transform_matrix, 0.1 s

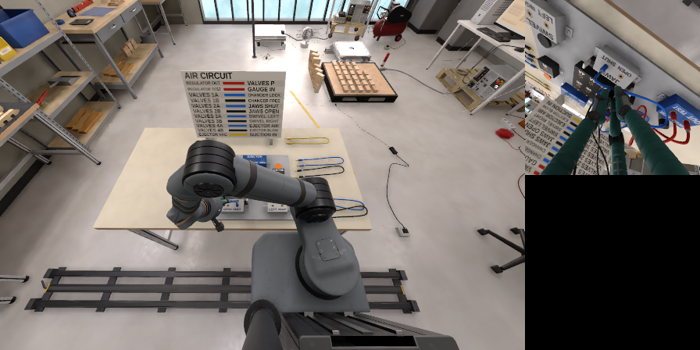R 337 342 115, 50 -15 -85, -82 25 -52, 15. Base. Head 0 57. Camera 10 169 841, 54 0 -84, 0 -100 0
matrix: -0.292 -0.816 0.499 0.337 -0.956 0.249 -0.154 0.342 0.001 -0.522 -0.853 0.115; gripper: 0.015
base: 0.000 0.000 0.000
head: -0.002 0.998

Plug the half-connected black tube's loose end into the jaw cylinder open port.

matrix: -0.291 -0.818 0.497 0.337 -0.957 0.249 -0.151 0.341 0.000 -0.519 -0.855 0.102; gripper: 0.000
